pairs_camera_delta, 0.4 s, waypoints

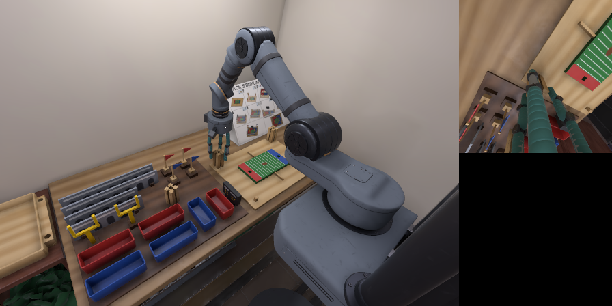R -47 4 1004, -6 78 63, 91 -22 36, 57. Base. Camera 719, 6 -77 -63

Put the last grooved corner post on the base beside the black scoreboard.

position x=+1 y=-9 z=-8 rotation rx=+0.0 ry=-0.1 rz=+0.0 grip=+1 | base forward=+0 left=+0 turn_left=+0.0
